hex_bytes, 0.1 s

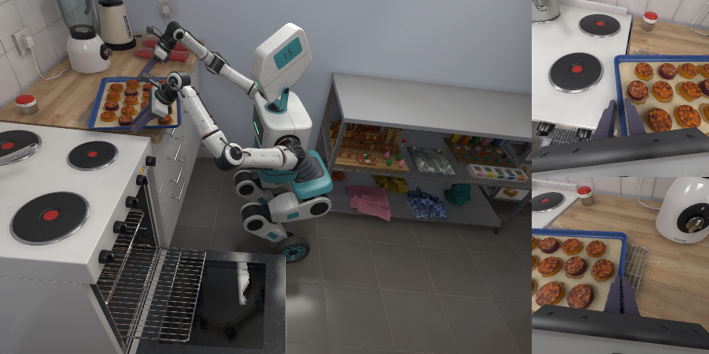R -490 718 1402, -61 76 -24, -21 14 97, 3. L -407 720 1023, -66 75 0, -22 -19 96, 21. Base. Camera 1669, 7 67 74, 99 -10 0

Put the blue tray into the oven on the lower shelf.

800800800800800800FFF801802807800800800FF2800800800
